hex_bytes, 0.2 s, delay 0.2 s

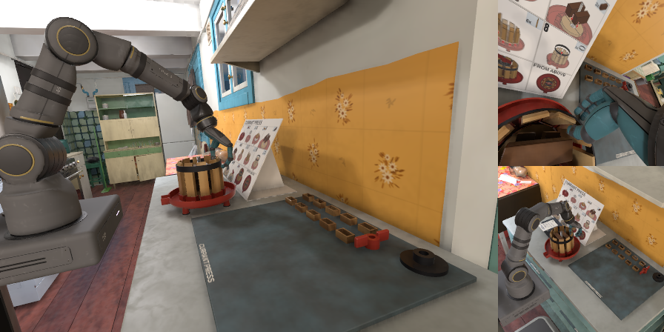R -105 142 760, -23 97 8, 93 24 -29, 21, tips 12 21 104, 18 54 105, 1 55 105. Base. Camera 282, -2 20 98, 100 8 0

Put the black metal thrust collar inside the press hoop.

7F97E678B800800800C07800800800800800800800800800800800800
